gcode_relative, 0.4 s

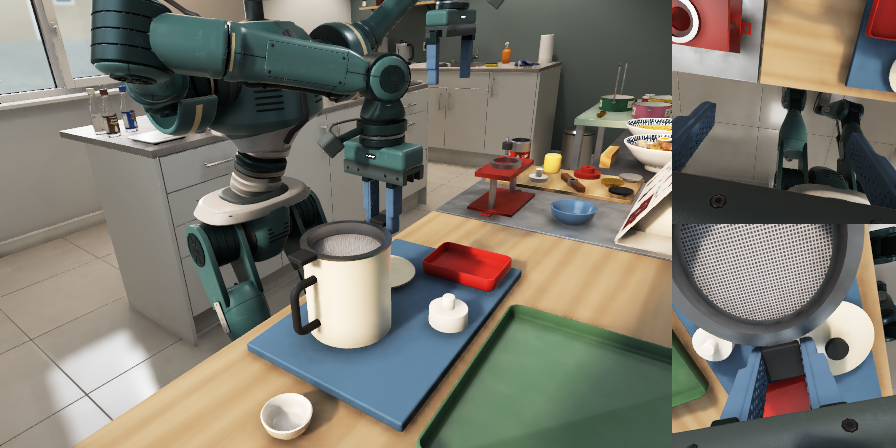R 457 -125 155, -1 -1 -100, -100 3 1, 28. L 341 239 327, 0 0 -100, 0 -100 0, 110. Base. Camera 857 -612 424, -66 64 -39, 71 70 -6

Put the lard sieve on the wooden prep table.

T1 G91 G1 X0.5 Y0.0 Z4.2 A0.0 B0.0 C0.0 S16.6
